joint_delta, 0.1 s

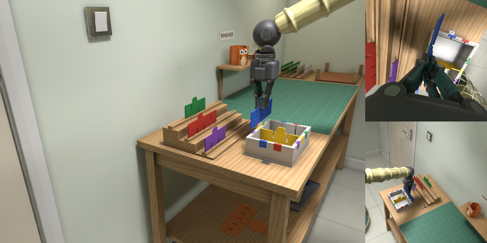R joints 121 22 49 98 -62 -61 -69, 763 -44 149, 1 0 -100, -80 -61 0, 2. Torso joints 574. Camera -50 469 441, 90 -25 -35, -28 -96 -3

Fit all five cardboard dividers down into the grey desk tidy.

R527521494556499503523498
